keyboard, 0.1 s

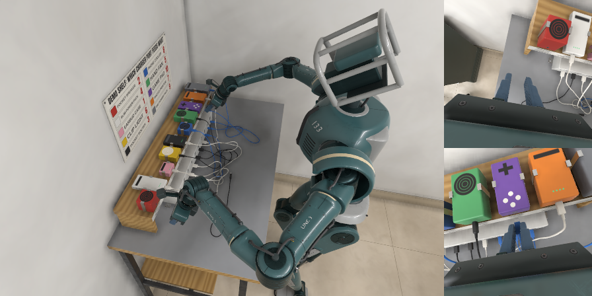R -83 924 1212, -55 82 15, 24 -1 97, 11. L -168 856 524, -42 90 10, 23 0 97, 28. Base. Camera 1060, -1 71 71, 100 1 0

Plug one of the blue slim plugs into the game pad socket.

R> a3 r3 w1 x11
